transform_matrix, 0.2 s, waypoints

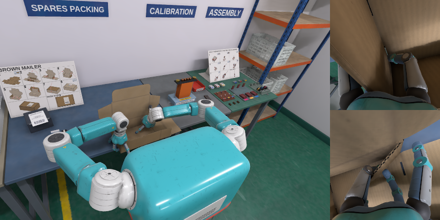R 527 -78 806, 53 6 -85, -75 -43 -50, 0, tips 0 -11 124, 76 0 122, 0 1 120, -76 0 122. L 412 129 793, -2 5 -100, 47 -88 -5, 6, tips 0 14 120, 75 0 122, 0 -5 118, -76 0 122. Base. Camera -255 329 1663, 64 -45 -63, -48 -87 14
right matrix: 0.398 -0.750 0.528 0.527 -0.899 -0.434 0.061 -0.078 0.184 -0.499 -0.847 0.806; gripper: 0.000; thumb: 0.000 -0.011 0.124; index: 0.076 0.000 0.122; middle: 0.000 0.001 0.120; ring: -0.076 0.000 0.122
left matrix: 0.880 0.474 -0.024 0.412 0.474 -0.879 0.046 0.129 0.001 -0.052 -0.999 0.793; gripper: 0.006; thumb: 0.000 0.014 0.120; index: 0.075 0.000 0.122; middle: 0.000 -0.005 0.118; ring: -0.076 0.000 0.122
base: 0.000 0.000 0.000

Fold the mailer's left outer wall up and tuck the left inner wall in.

right matrix: 0.394 -0.763 0.512 0.528 -0.900 -0.434 0.047 -0.083 0.187 -0.479 -0.857 0.792; thumb: 0.000 0.021 0.100; index: 0.076 0.000 0.121; middle: 0.000 -0.029 0.091; ring: -0.076 0.000 0.121
left matrix: 0.876 0.480 -0.043 0.410 0.481 -0.875 0.054 0.129 -0.012 -0.068 -0.998 0.775; gripper: 0.000; thumb: 0.000 0.006 0.116; index: 0.076 0.000 0.121; middle: 0.000 0.008 0.112; ring: -0.076 0.000 0.121
